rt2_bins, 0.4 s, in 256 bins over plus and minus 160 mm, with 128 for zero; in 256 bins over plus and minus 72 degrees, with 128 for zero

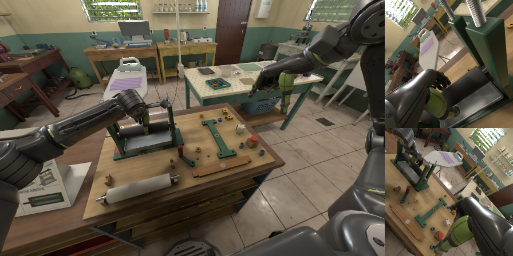R 364 -329 337, 1 -3 -100, 96 27 0, 67, tips 15 -10 124, 15 100 126, 6 43 75, -10 40 66, -21 39 60. L 599 53 129, 1 7 -100, -100 1 -1, 60, tips 15 -9 125, 21 -84 126, 4 -85 126, -13 -85 122, -28 -88 109. Base. Head -17 42. Camera 103 -26 532, 71 -21 -67, -29 -96 0

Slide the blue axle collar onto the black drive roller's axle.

0 180 120 82 109 123 128 156 128 141 128 128 115 128 128 128 128 128 128 128 128 128 128 92 146 170 127 128 124 84 128 128 128 128 128 128 128 128 128 128 128 128 128 128 128 128 128 128 128 128
